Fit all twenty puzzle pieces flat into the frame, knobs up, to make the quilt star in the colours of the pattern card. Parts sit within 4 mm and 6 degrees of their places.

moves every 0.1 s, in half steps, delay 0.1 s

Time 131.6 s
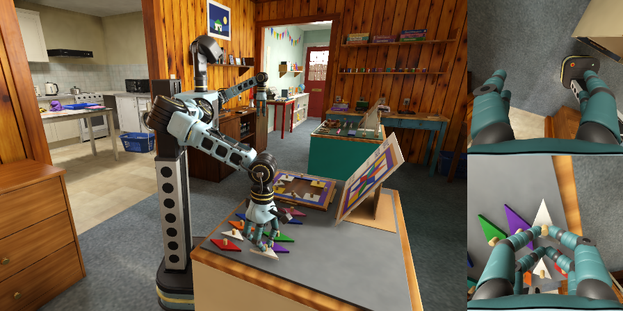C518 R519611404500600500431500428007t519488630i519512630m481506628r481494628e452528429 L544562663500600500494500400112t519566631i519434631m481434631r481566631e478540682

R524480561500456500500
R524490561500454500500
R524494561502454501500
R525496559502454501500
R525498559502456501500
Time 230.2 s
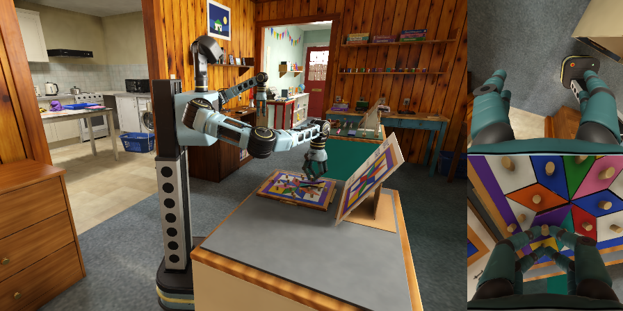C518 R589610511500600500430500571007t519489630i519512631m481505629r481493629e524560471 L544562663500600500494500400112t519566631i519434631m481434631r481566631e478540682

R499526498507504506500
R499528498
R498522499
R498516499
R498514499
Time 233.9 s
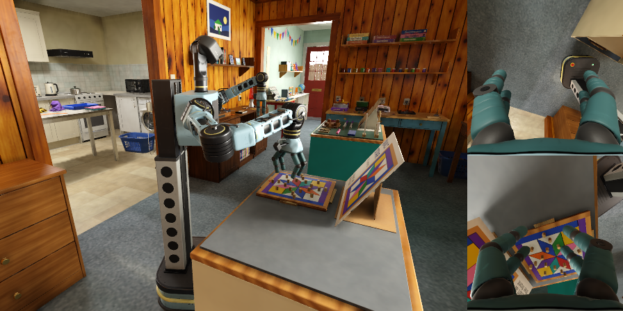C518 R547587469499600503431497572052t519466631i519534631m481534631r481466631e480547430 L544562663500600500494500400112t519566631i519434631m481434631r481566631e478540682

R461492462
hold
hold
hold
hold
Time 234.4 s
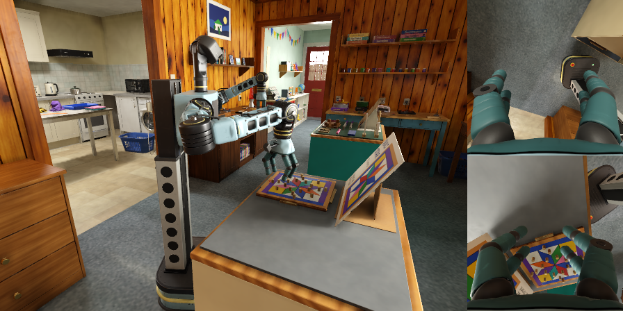C518 R541586463498600503431496572052t519466631i519534631m481534631r481466631e474543428 L544562663500600500494500400112t519566631i519434631m481434631r481566631e478540682

hold
hold
hold
hold
hold
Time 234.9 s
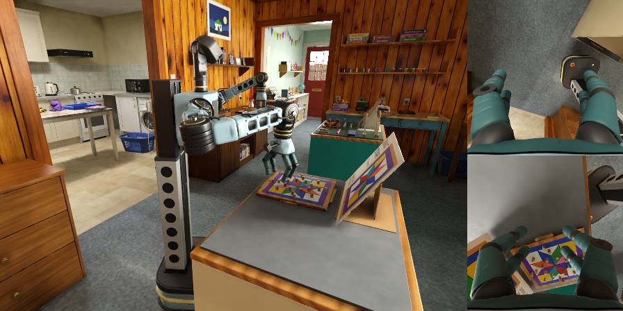C518 R541586462498600503431496572052t519466631i519534631m481534631r481466631e474543428 L544562663500600500494500400112t519566631i519434631m481434631r481566631e478540682

hold
hold
hold
hold
hold
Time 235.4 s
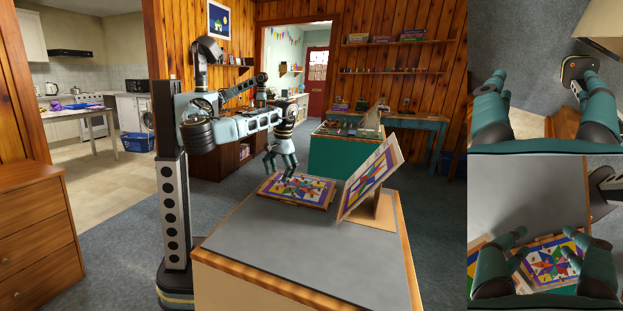C518 R541586463498600503431496572052t519466631i519534631m481534631r481466631e474543428 L544562663500600500494500400112t519566631i519434631m481434631r481566631e478540682

done
